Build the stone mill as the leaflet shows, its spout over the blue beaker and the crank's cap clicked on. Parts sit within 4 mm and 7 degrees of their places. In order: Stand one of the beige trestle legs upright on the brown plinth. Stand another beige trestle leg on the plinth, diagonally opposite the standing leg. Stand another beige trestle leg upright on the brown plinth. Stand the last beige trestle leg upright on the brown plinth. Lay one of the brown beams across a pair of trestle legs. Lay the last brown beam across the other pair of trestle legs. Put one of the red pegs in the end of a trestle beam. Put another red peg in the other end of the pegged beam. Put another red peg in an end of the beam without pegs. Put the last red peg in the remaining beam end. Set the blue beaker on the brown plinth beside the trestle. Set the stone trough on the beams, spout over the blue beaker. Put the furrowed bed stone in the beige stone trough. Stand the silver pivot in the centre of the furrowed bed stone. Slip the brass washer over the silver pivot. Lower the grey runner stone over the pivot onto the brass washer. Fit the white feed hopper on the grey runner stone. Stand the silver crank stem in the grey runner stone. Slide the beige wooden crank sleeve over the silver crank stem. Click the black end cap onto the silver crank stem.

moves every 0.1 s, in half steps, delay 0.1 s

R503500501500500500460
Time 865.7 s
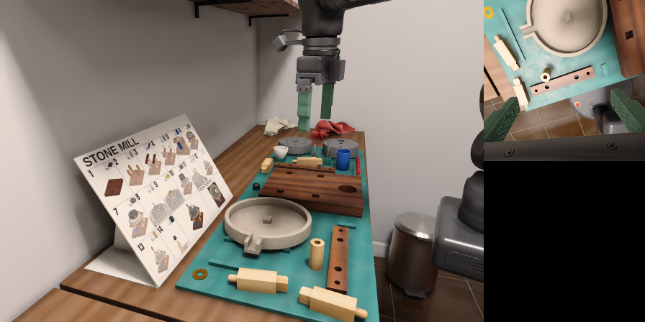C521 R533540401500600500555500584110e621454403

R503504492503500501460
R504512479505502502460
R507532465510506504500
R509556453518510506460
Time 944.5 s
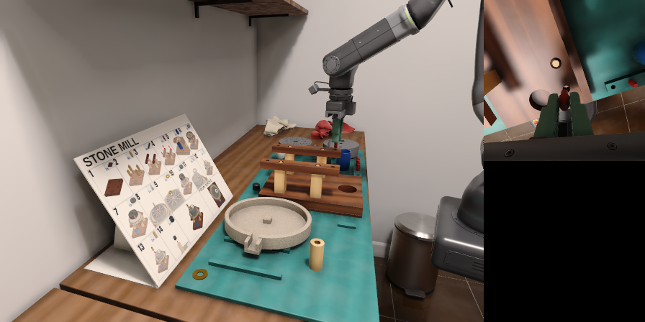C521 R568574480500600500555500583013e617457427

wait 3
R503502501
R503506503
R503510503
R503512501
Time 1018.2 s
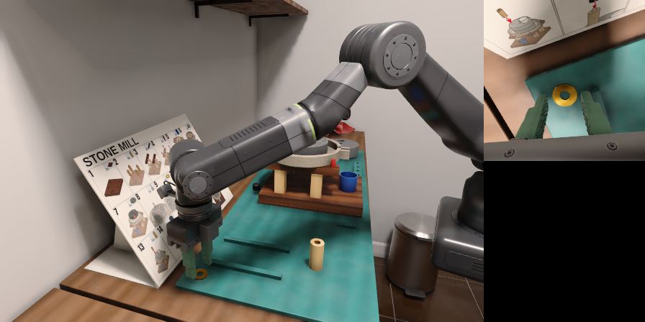C521 R472611377500600500555500584039e553507383

R503512501
hold
hold
hold
R503498501500500500461
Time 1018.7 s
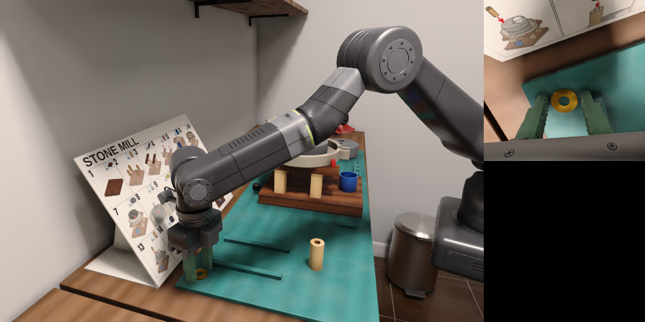C521 R472613377500600500555500584039e553508383

hold
hold
hold
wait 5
R507482506
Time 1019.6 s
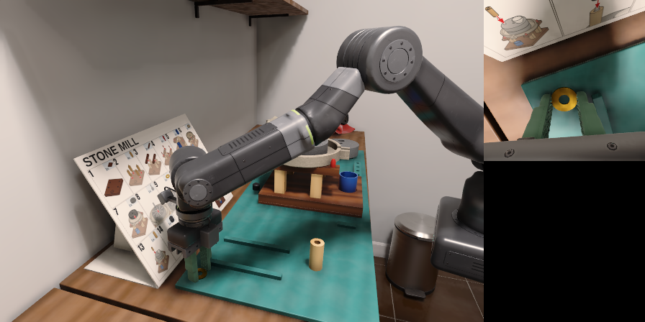C521 R472613378500600500555500584029e553508383

R515464515
R531450537
R544448558
R553446571
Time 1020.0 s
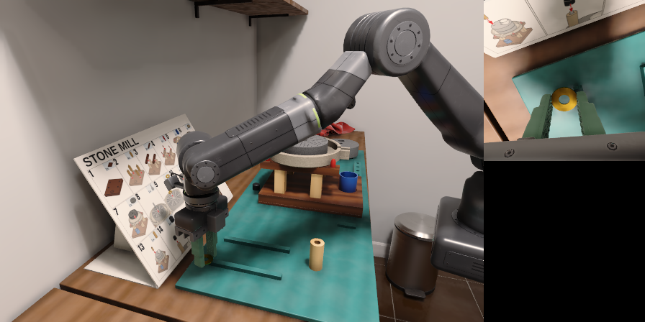C521 R477606383500600500555500584029e556502385

R557448574500500500500
R558450576
R558450576
R558450578
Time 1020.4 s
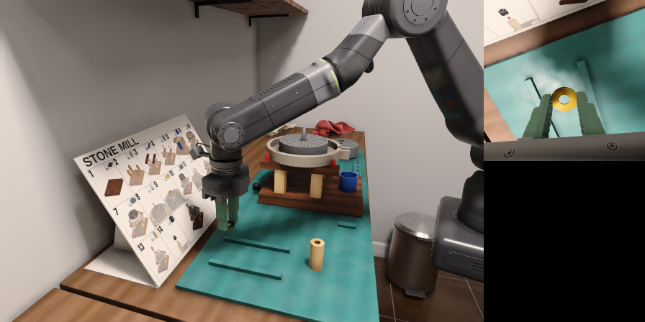C521 R490594401500600500555500584029e568484397

R558450578
R559452575
R559450575500502500500
R558450576
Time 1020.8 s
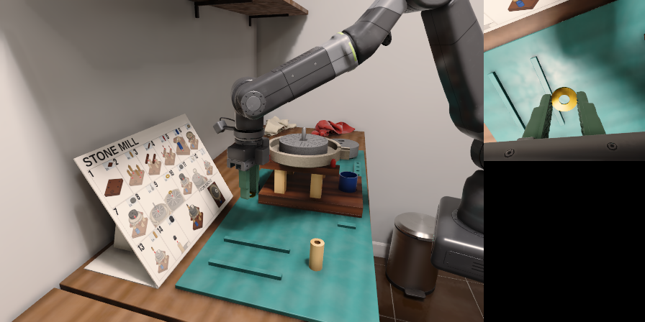C521 R502583418500600499555501583029e579473405

R558450576
R558452576
R558450576
R558450576
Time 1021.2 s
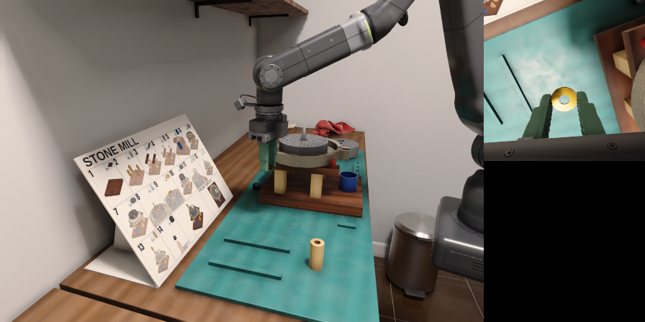C521 R513574432499600499555501583029e588468411

R559450575
R560452577
R558450576
R558450576502502499500
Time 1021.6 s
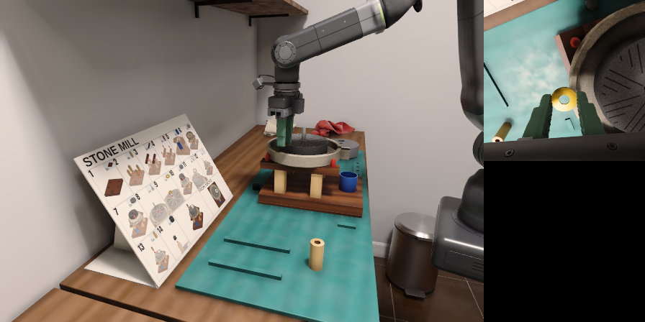C521 R525564449499600499555501583029e599462417

R559454575
R557464574
R553478569
R537502547
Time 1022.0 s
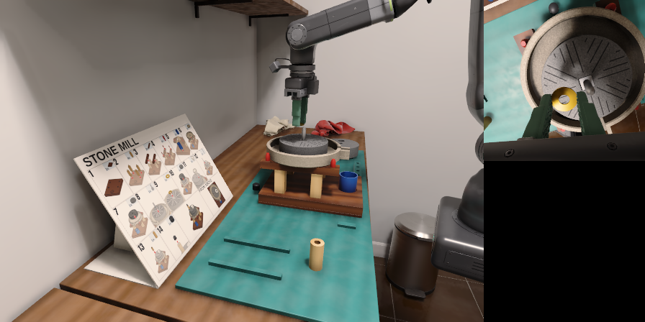C521 R538555467499600500556501583029e610458422

R521518524
R508516508
hold
hold
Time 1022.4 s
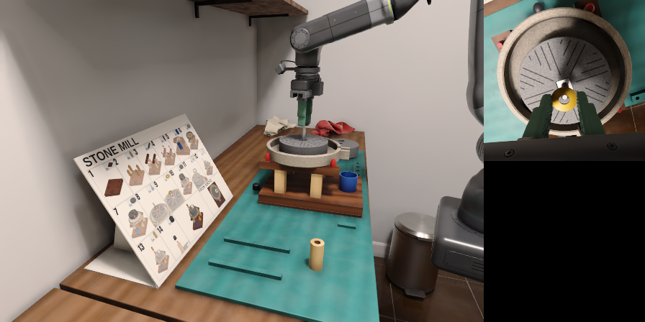C521 R541557470500600500556500583029e610458423

hold
R502504499
R504510498499500498500
R504514498
R502516499
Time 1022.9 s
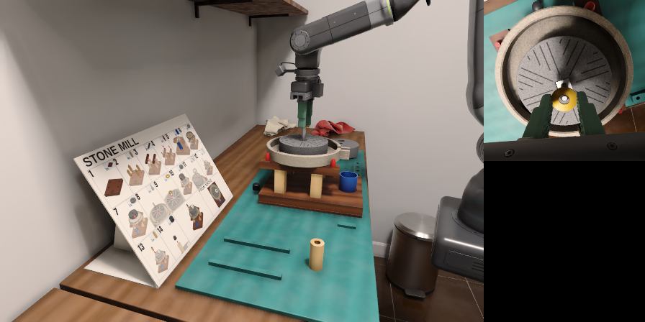C521 R541559470501600500556500583029e609459423

R502524499
R502534499
R502538499
R502534499
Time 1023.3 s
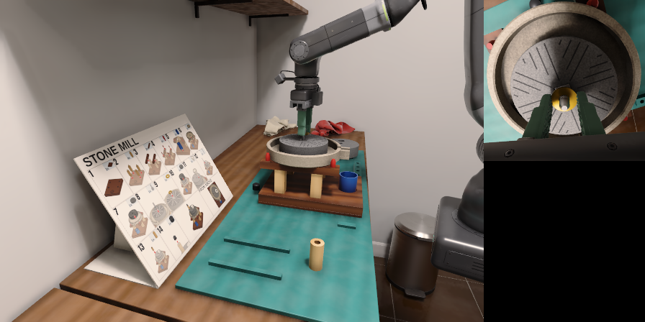C521 R541565470501600500556500583029e607460424

R502520499
hold
hold
R502502499
R502504499500500500513
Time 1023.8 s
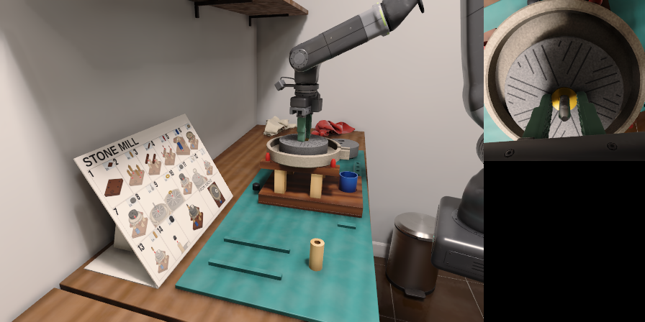C521 R541569470501600500556500583029e605461425

R502506499
hold
hold
R502502499
R502486499
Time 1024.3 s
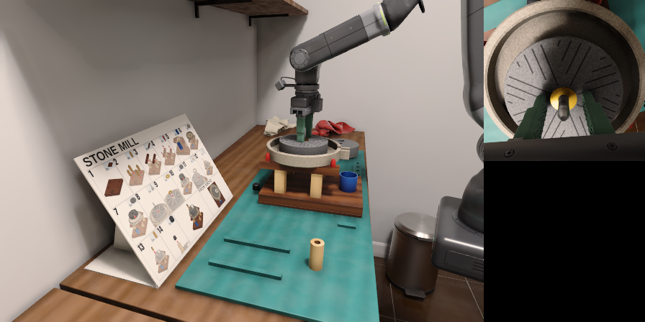C521 R541569470500600500556500583042e605460425

R502464499
R502444499
R503436503
R518440523500498500500
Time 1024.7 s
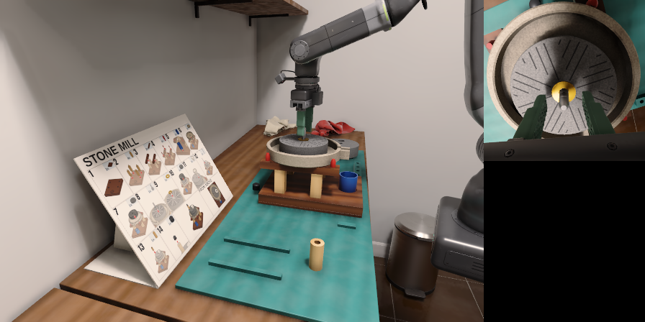C521 R541561470501600500556500583042e609459423

R532452545500496500540
R545486566500494500540
R551520576500494500540
R555538579500494500540
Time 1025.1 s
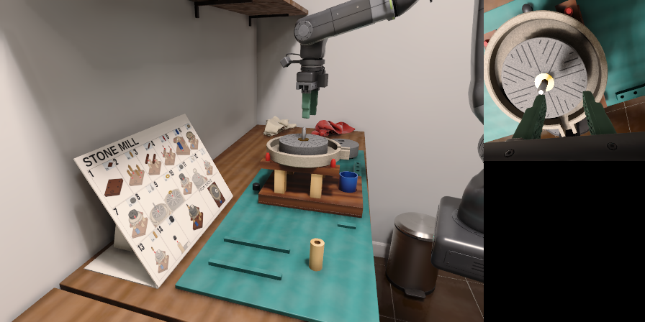C521 R548554481500600500553500585065e612458427

R554542577500494500534
R554542577500492500500
R552542578502492499500
R554542577502492499500
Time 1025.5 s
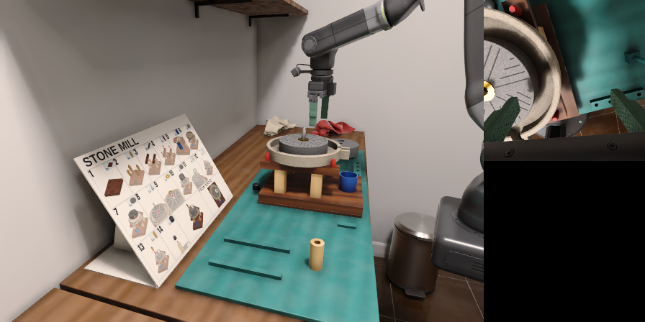C521 R560563499500600499549501587110e611461437

R553542575503492501500
R553542575503492501500
R553544575502492499500
R553544575500492500500
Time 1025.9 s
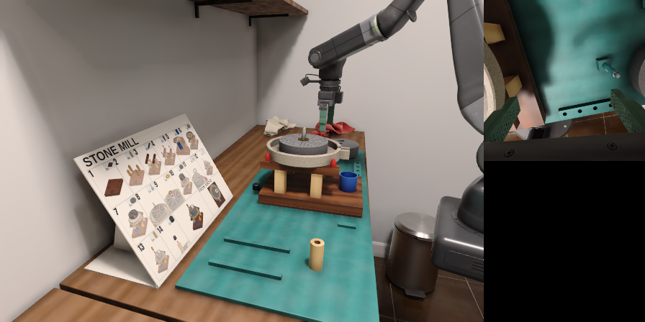C521 R571573516500600500543500590110e610466449

R551542576500492500500
R553542575502492499500
R553542575502492499500
R551542576502492499500
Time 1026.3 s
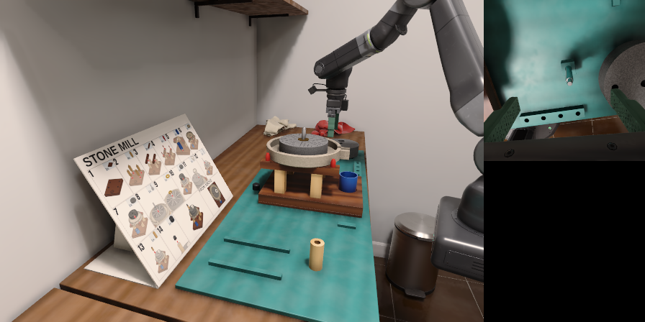C521 R581582531500600499538501592110e610471460

R551542576503494501500
R548544569503494501500
R542544560
R530538542502498499500
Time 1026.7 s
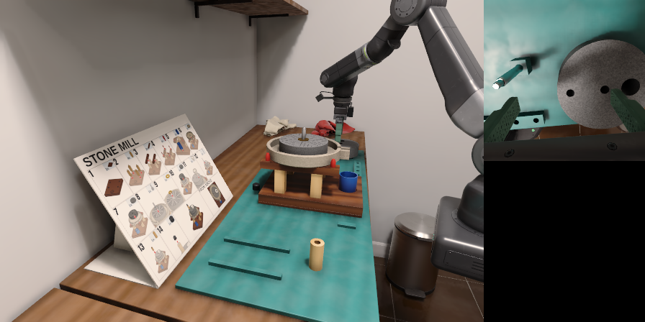C521 R592592547500600500533500594110e611480473

R518530523500498500500
R508516508
hold
R499496498502500499500
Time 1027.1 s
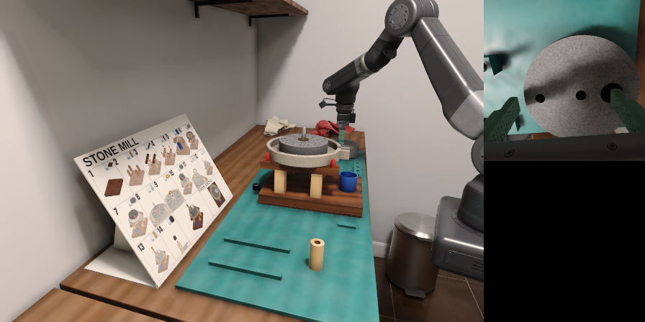C521 R596599554500600499532501595110e612486480

hold
R498498496
R498502496
R498506496502500499500
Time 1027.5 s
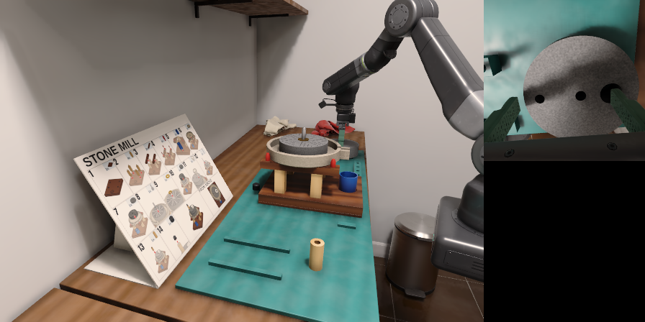C521 R596598554500600500532500595110e612486480

R500516496
R501526497
R501532497
R501530497
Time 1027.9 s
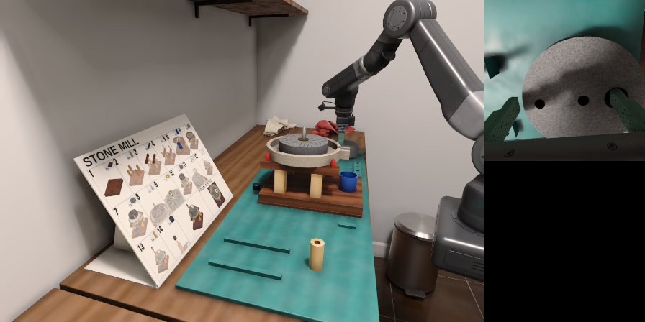C521 R596602554501600500532499595110e611487481

R501518497
hold
hold
R499498498500500500460
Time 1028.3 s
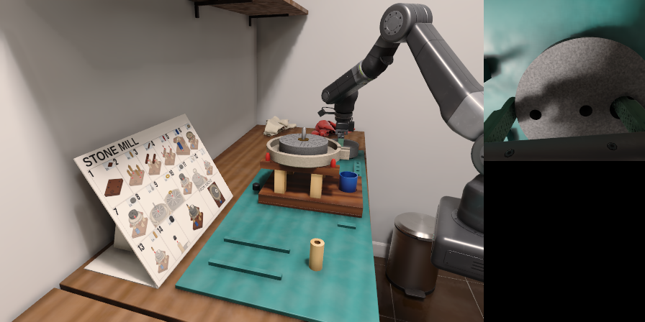C521 R596607554500600500532499595110e610489483

R499498498500500500460
R501498497500500500460
hold
R500498496500500500460
R499498498500500500490
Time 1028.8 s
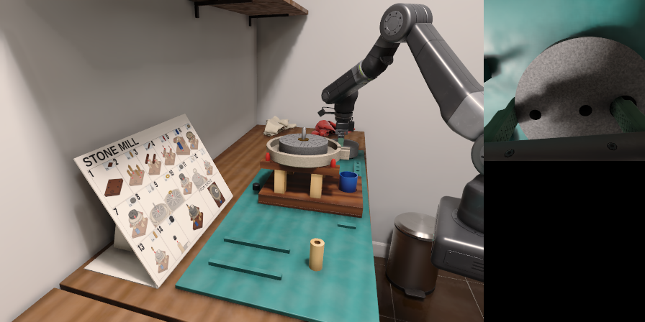C521 R596607554500600500532500595100e610489483

R499498498500500500490
R499498498500500500490
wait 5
R501498497
hold
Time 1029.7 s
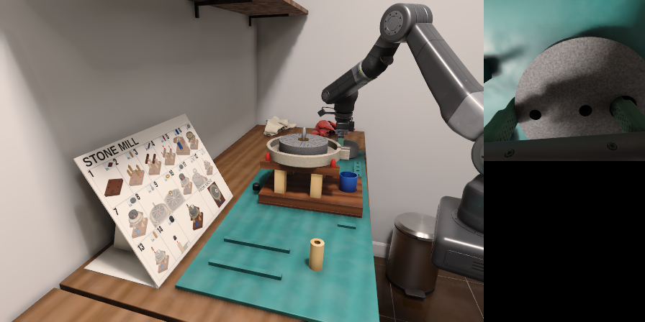C521 R596607554500600500532500595100e610489483

R501496497
R501482497
R502466499
R500438500
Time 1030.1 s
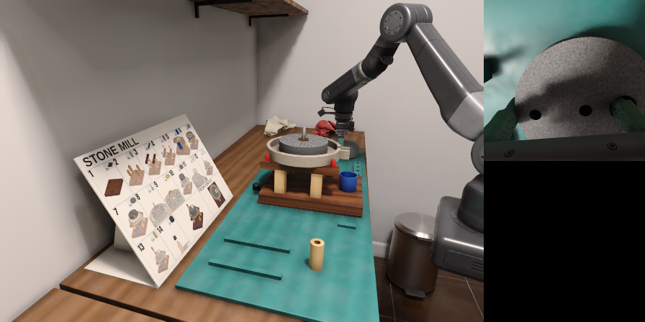C521 R596606553500600499532501595100e611489482

R499414498504500500500
R494388490
R487384479
R476396462
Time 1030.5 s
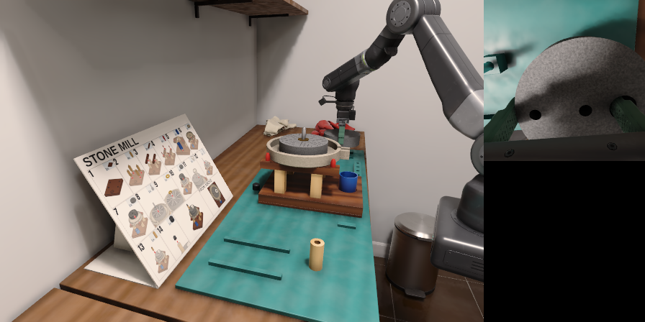C521 R595589552500600499532501595100e613480474

R465414443
R455430428
R450444421
R448454416
